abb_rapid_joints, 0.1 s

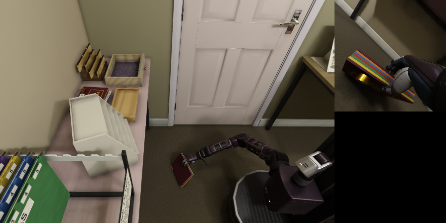R joints 21 58 -45 83 46 -8 16, 539 -316 129, 39 10 -91, 89 23 40, 23, tips 10 16 105, 25 50 104, 7 53 105, -8 34 52, -17 33 47. Torso joints 14. Base. Camera 660 471 1466, 3 -71 -70, -100 -8 3
MoveAbsJ [20.6,57.9,-44.7,83.1,45.7,-8.0,15.9], vmax, fine, tool0;
g_MoveTo 23.1;
Set_thumb [10.0,15.7,104.7];
Set_index [25.3,50.2,104.2];
Set_middle [6.6,52.7,105.0];
Set_ring [-8.1,33.5,52.2];
Set_little [-17.3,32.9,47.2];
Set_torso [14.0];
Set_base [0.0,0.0,0.0];

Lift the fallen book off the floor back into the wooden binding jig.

MoveAbsJ [25.7,60.8,-49.2,85.8,49.7,-13.8,15.8], vmax, fine, tool0;
g_MoveTo 8.1;
Set_thumb [18.0,62.0,81.6];
Set_index [16.3,30.2,95.3];
Set_middle [3.6,29.5,92.7];
Set_ring [-8.1,33.5,50.6];
Set_little [-17.3,32.9,45.2];
Set_base [0.1,0.0,0.0];
